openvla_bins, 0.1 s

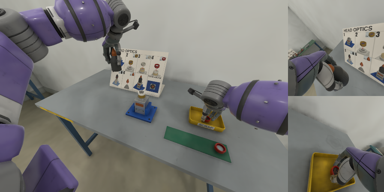R 316 108 489, 0 81 59, 84 -32 44, 28, tips 15 24 124, 21 67 125, 4 68 126, -12 62 122. L -153 -184 518, 0 81 59, 71 42 -57, 46, tips 14 -16 124, 21 -78 125, 4 -77 125, -12 -70 122. Base. Camera 1226, 0 -81 -59

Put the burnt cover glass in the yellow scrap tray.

128 129 129 128 128 128 36 128 123 129 128 131 129 128 130 129 128 128 128 128 128 128 128 128 128 82 128 128 128 128 128 128 128 128 128 128 128 128 128 128 128
